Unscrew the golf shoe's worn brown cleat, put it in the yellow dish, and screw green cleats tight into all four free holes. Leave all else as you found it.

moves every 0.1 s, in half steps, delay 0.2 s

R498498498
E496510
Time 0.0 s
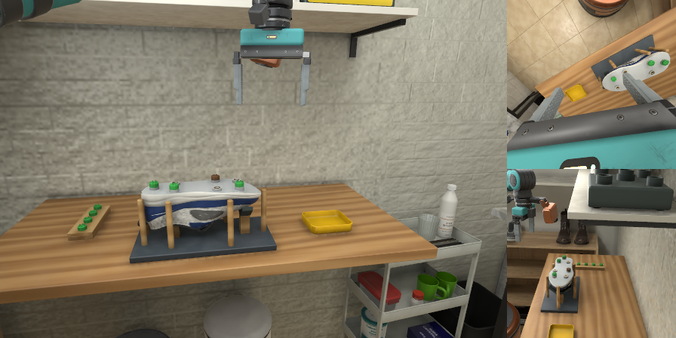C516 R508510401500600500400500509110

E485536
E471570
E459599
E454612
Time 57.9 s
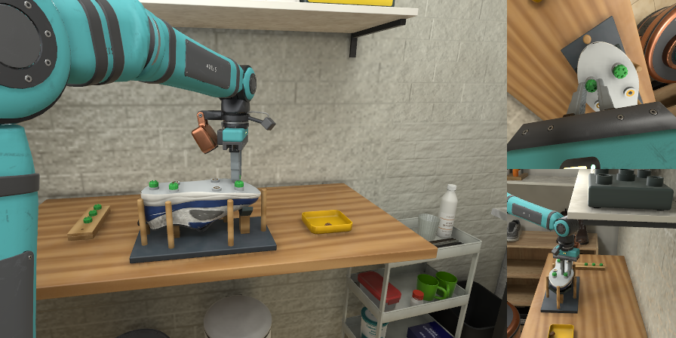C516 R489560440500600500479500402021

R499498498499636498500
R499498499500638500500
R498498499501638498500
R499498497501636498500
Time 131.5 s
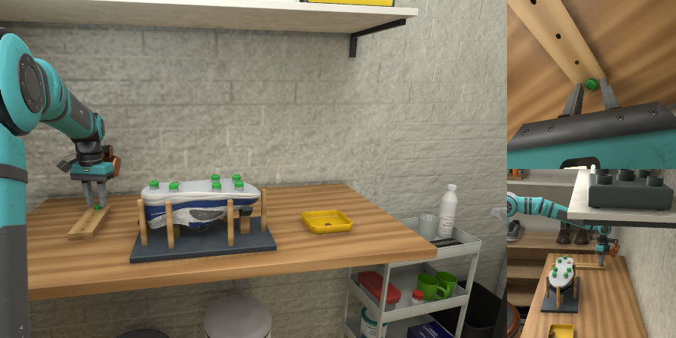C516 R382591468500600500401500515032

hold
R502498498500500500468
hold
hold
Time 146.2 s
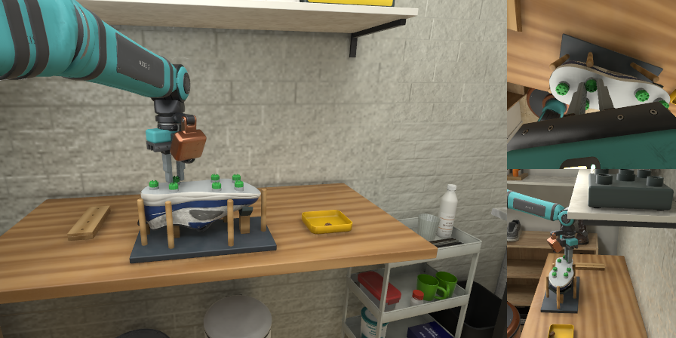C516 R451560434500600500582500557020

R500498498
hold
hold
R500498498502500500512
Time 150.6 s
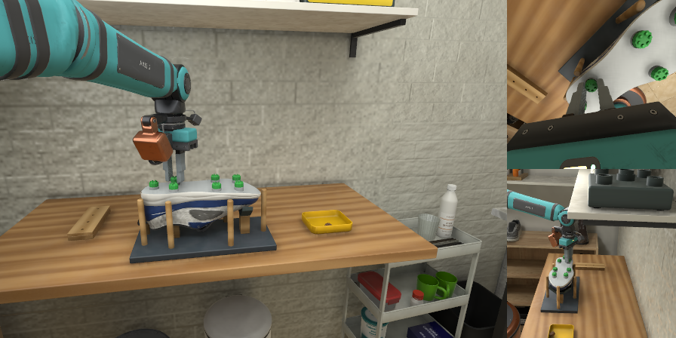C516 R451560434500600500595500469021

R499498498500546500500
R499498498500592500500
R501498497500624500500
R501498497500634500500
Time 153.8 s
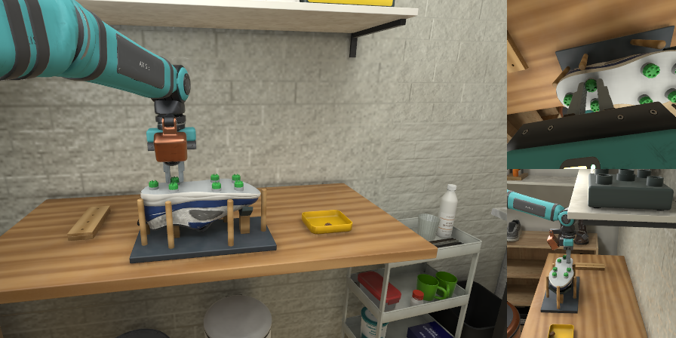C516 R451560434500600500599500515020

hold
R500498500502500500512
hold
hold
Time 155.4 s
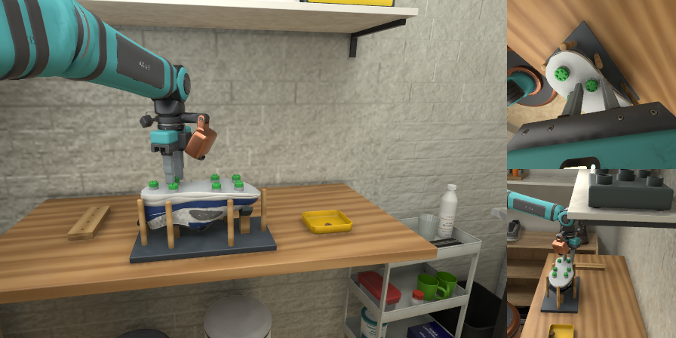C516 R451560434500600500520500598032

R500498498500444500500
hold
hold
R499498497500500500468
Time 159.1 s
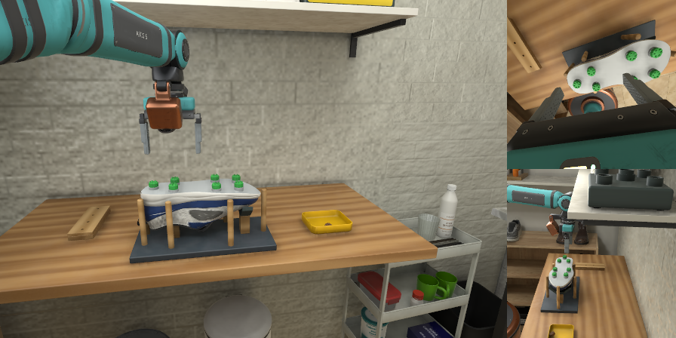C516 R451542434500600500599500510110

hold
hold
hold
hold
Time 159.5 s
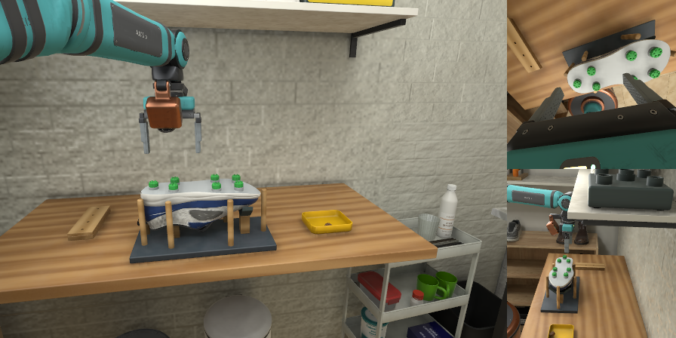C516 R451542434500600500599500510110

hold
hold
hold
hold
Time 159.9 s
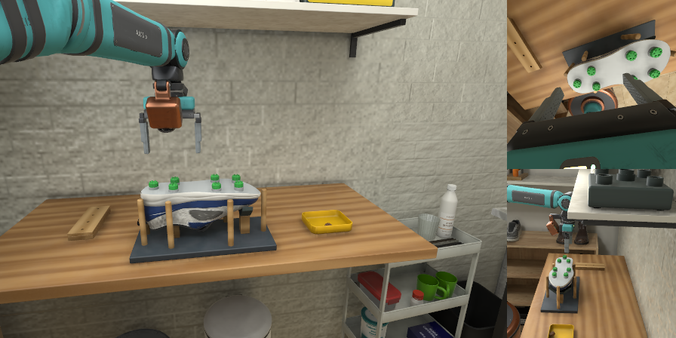C516 R451542434500600500599500510110

done
